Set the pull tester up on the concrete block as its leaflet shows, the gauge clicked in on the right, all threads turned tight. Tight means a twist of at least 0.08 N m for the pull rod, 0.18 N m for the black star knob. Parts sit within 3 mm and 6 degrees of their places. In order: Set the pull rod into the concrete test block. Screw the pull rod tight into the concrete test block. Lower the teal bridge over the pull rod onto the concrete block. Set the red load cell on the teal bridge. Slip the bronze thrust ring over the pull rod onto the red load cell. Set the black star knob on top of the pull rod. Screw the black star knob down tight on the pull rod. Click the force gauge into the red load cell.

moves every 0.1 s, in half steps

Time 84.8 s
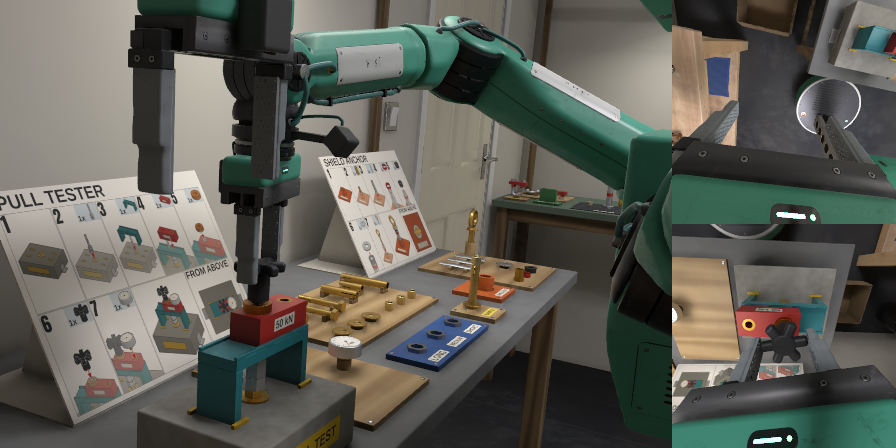C510 R479550437499600500462500407055e541485507 L478518368501600500547500588110e541480301

R506498501500618500500
R506498501500620500500
R504498500500610500500
R504498500500570500500
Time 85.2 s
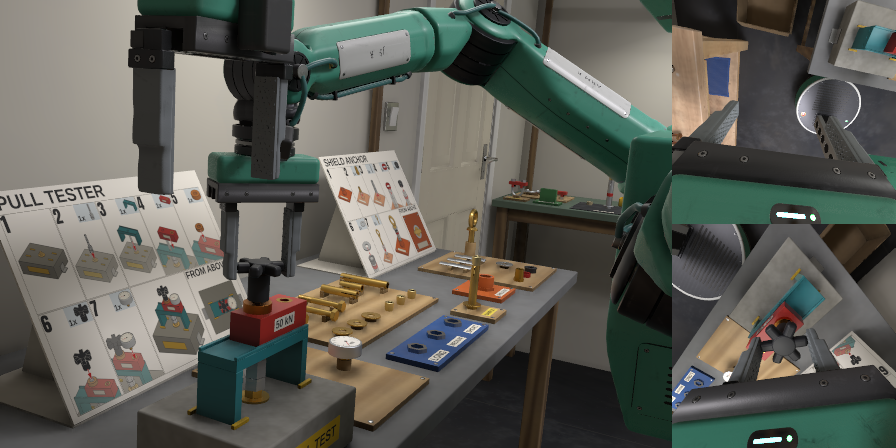C510 R479550437499600500405499468055e545479502 L478518368501600500547500588110e541481301

R504498500500526500500
hold
hold
R504498502500500500513
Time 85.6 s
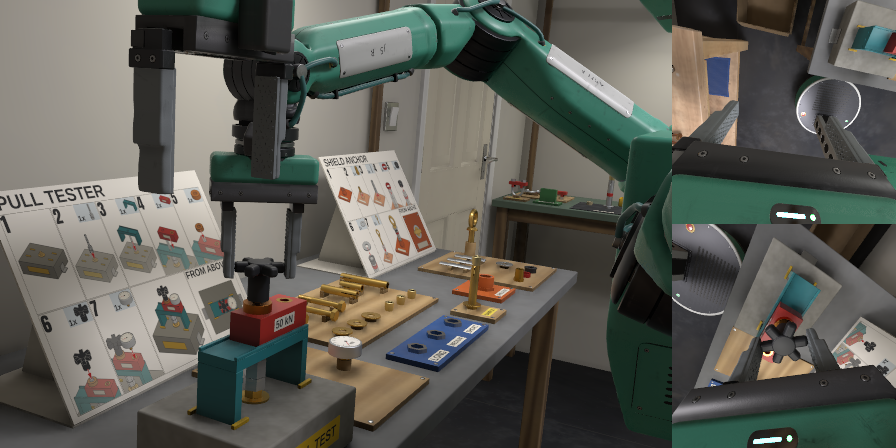C510 R479550437499600500402499479055e545478501 L478518368501600500547500588110e541481301

hold
hold
hold
R502498502500492500500
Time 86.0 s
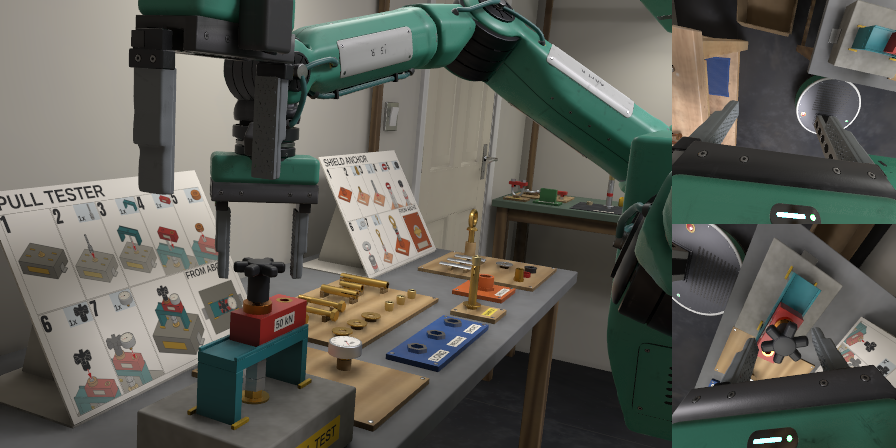C510 R479550437499600500402499478068e545478502 L479518368501600500547500588110e541481301

R502498502500452500500
R504498500500408502500
R504498500498384502500
R502498502500380500500
